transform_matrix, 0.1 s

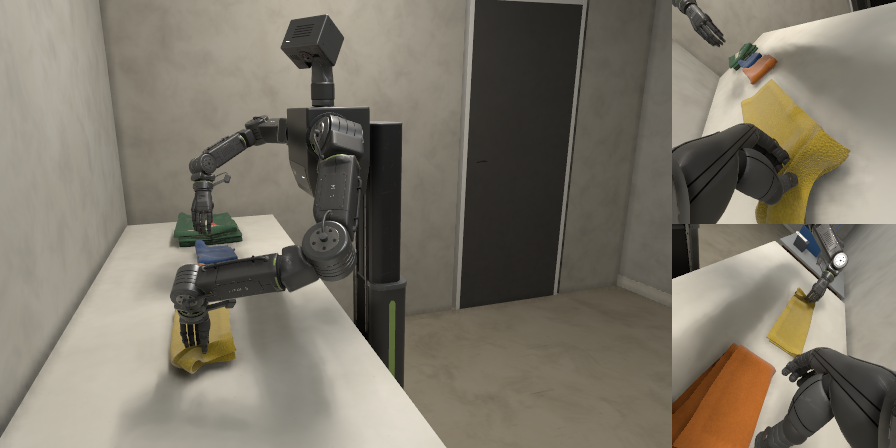R 376 -286 1002, -5 -24 -97, 17 96 -24, 70, tips 12 -2 104, 18 81 105, 3 80 105, -11 81 102, -23 81 89. L 415 254 846, 0 8 -100, 0 100 8, 5, tips 14 -32 103, 18 -51 106, 3 -48 105, -11 -46 102, -23 -45 92. Base. Camera 391 1268 1372, -27 -93 -24, -96 28 -2
right matrix: -0.984 0.170 -0.047 0.376 0.177 0.955 -0.237 -0.286 0.004 -0.242 -0.970 1.002; gripper: 0.070; thumb: 0.012 -0.002 0.104; index: 0.018 0.081 0.105; middle: 0.003 0.080 0.105; ring: -0.011 0.081 0.102; little: -0.023 0.081 0.089
left matrix: -1.000 -0.002 -0.003 0.415 -0.003 0.997 0.075 0.254 0.003 0.075 -0.997 0.846; gripper: 0.005; thumb: 0.014 -0.032 0.103; index: 0.018 -0.051 0.106; middle: 0.003 -0.048 0.105; ring: -0.011 -0.046 0.102; little: -0.023 -0.045 0.092
base: 0.000 0.000 0.000

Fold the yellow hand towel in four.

right matrix: -0.984 0.170 -0.047 0.375 0.177 0.955 -0.237 -0.286 0.004 -0.242 -0.970 1.001; index: 0.018 0.080 0.105
left matrix: -1.000 -0.002 -0.007 0.415 -0.003 0.986 0.164 0.237 0.006 0.164 -0.986 0.879; gripper: 0.000; thumb: 0.018 -0.067 0.082; index: 0.017 -0.026 0.094; middle: 0.004 -0.037 0.100; ring: -0.010 -0.041 0.100; little: -0.024 -0.045 0.092
